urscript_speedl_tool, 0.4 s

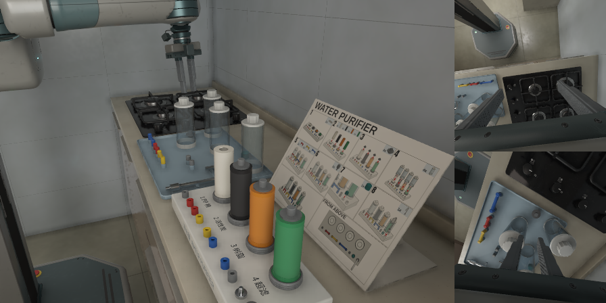R -148 323 1315, 9 99 -12, 74 1 68, 33. L -473 81 1531, 0 100 0, -38 0 93, 128. Base. Camera 532, 0 40 91, 100 1 0

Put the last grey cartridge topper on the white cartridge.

speedl(in_tool([0.069, 0.021, 0.199, -0.01, -0.01, 0.01]), a=5) # right
rq_move(189) # right
speedl(in_tool([0.000, 0.000, 0.000, 0.00, 0.00, 0.00]), a=5) # left
rq_move(0) # left
set_base([0.000, 0.000, 0.000])
